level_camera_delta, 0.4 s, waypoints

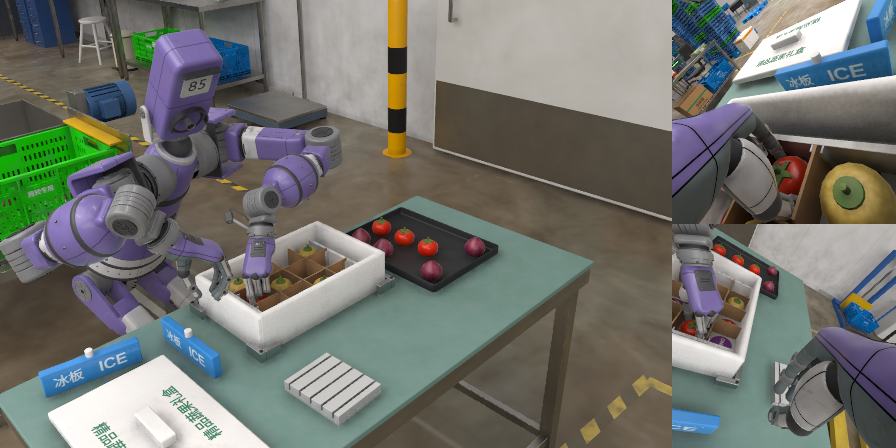R -267 673 1055, 0 100 0, 91 0 42, 14, tips 15 32 124, 21 62 125, 4 62 125, -13 62 122. L -214 854 1299, 1 100 -2, 5 2 100, 25, tips 13 -20 124, 15 -76 126, 6 -45 62, -11 -43 56. Base. Camera 905, -2 46 89, 100 4 0

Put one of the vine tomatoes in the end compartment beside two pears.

R500500500500499499501t500500500i500501500m500500500r500500500 L501467500499499499507t501505500i500495500m500500500r500500500 B500500500
